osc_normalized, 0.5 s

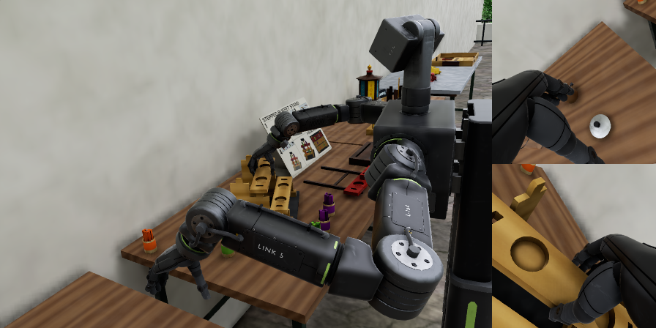R 563 -198 158, 0 -1 -100, 96 29 0, 52, tips 13 5 105, 18 70 105, 4 70 105, -10 70 102, -23 65 92. L 400 550 250, 0 0 -100, -100 0 0, 81, tips 13 10 103, 18 -89 104, 3 -90 105, -11 -90 102, -24 -88 86. Base. Camera -9 1044 728, 43 -83 -36, -90 -42 -9

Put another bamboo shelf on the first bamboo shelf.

[0.005, 0.003, -0.069, 0.020, -0.002, 0.000, 0.08, 0.000, 0.000, 0.000, 0.000, 0.000, 0.000, 0.000, 0.000, 0.000, 0.000, 0.000, 0.000, 0.000, 0.000, 0.000, 0.000, 0.000, 0.000, 0.000, 0.000, 0.000, -1.00, 0.000, 0.000, 0.000, 0.000, 0.000, 0.000, 0.000, 0.000, 0.000, 0.000, 0.000, 0.000, 0.000, 0.000, 0.000, 0.000, 0.000, 0.000]
